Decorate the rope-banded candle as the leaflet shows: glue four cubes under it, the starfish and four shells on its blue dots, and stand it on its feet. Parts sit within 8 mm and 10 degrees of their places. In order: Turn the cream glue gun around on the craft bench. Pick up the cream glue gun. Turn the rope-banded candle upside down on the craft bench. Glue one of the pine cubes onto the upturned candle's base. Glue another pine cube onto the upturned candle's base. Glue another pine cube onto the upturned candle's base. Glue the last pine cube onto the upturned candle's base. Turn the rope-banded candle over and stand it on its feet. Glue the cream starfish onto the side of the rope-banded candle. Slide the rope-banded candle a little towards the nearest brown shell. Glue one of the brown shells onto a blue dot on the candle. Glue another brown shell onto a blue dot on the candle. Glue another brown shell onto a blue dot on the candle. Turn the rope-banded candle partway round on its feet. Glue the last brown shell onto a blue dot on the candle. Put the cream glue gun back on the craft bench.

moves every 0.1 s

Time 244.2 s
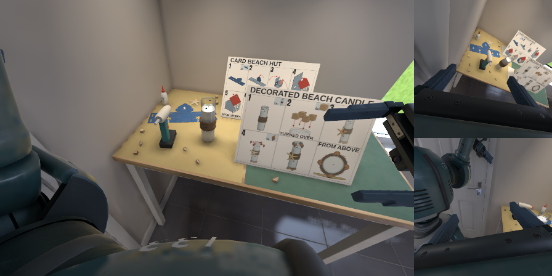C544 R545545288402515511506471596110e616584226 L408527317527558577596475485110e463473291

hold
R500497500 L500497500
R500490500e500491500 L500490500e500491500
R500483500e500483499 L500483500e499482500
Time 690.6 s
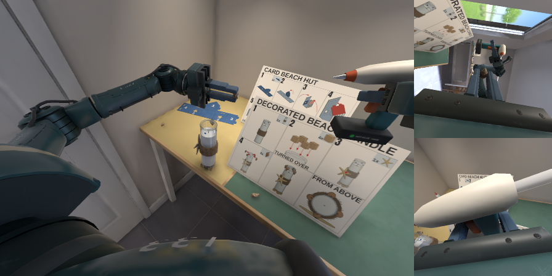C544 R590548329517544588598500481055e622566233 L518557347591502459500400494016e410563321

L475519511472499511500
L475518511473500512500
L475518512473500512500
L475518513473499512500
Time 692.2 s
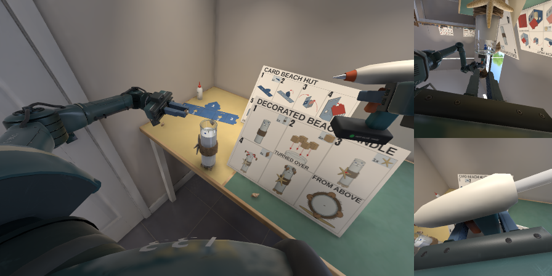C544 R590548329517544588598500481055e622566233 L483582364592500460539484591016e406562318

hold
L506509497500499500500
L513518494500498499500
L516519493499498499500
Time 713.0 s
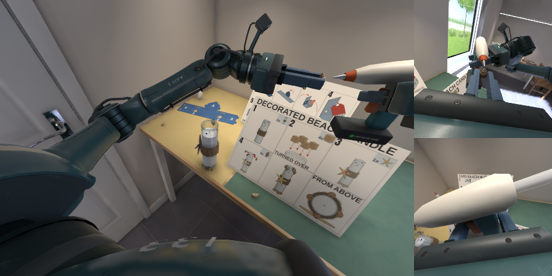C544 R590548329517544588598500481054e622566233 L557538328592504461461500408016e440567330

R500499500 L504489498500500499500e504493503
L503493498
hold
hold
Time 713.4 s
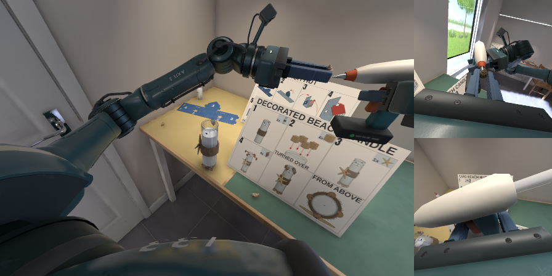C544 R590548329517544588598500481054e622566234 L558535327592503461461500408016e441565331

R500499499500500500490
hold
hold
R499500500
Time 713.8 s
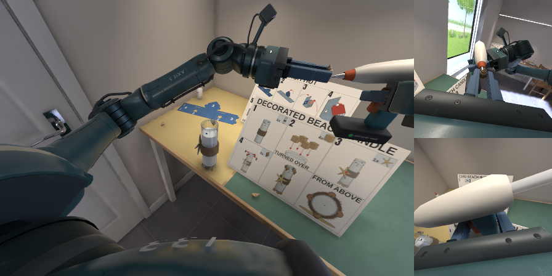C544 R590548329517544588598500481048e622566233 L558535327592503461461500408016e441565331

hold
hold
hold
R500499500500500500508
hold
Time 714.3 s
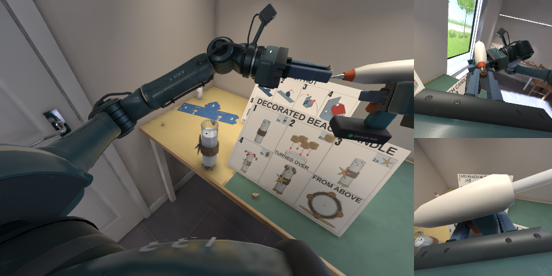C544 R590548329517544588598500481050e622566234 L558535327592503461461500408016e441565331

R500499499500500500508
hold
R500499499501500500508
R500499500
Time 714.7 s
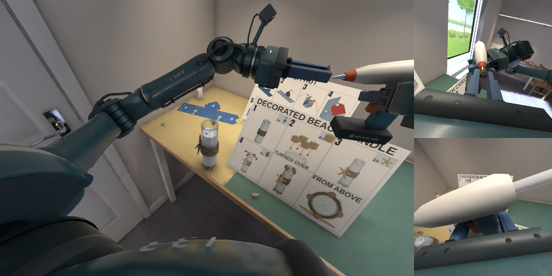C544 R590548329517544588598500481052e622566233 L558535327592503461461500408016e441565331

R500499500500500500508
hold
R500499500500500500508
hold
R500499500500500500508
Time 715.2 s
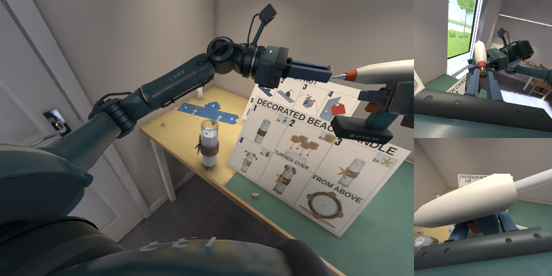C544 R590548329517544588598500481054e622566233 L558535327592503461461500408016e441565331

L498500501
R499499499500500500508 L490499504498500501500
L481499508495500502500
L475502510487500505500
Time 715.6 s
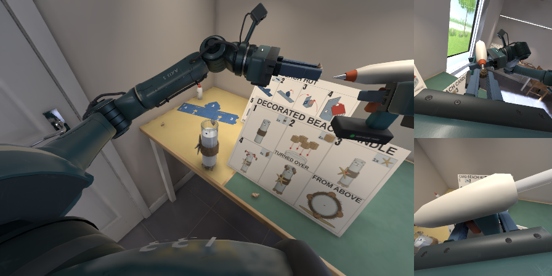C544 R590548329517544588598499481055e622566233 L553535330592503461462494408016e438565331

L474505511478499509500
L474509511473499511500
L474513511472500511500
L474517512471500511500
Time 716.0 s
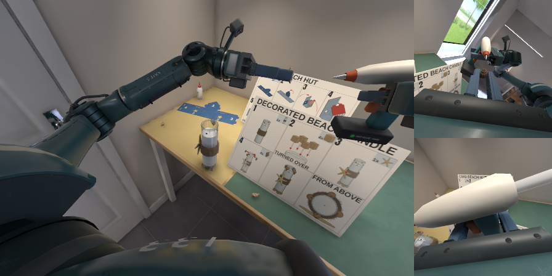C544 R590548329517544588598499481055e622566233 L542539335592503461466454418016e428565329

L474520513471500512500
L474523512471500512500
L474524512472499511500
L473525513472499511500
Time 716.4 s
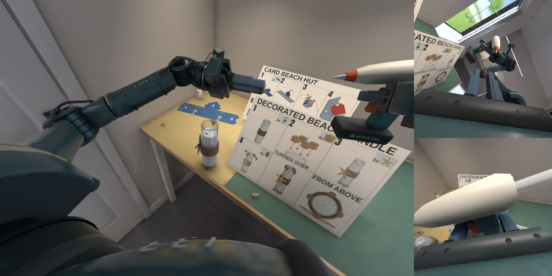C544 R590548329517544588598499481055e622566233 L531549340592502461478419445016e419566325

L472526514472500512500
L471527514472500512500
L470529515472499512500
L468528515472499511500
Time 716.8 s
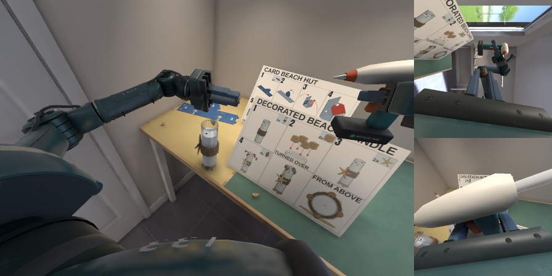C544 R590548329517544588598499481055e622566233 L519561346592501461494402483016e411566320

L467528516472500511500
L466529516471500511500
L466528516471500512500
L466527516472499512500e492495496
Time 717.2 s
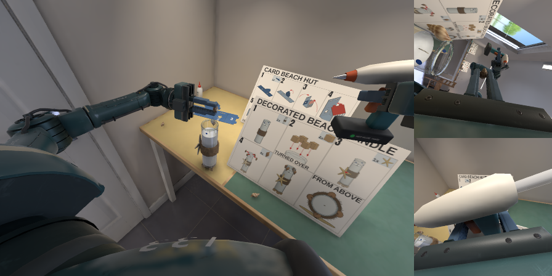C544 R590548329517544588598499481055e622566233 L505573353592500461511404525016e406566317

L466526516472499512500
L467526516472500511500
L469526515472500511500
L473523513472499511500
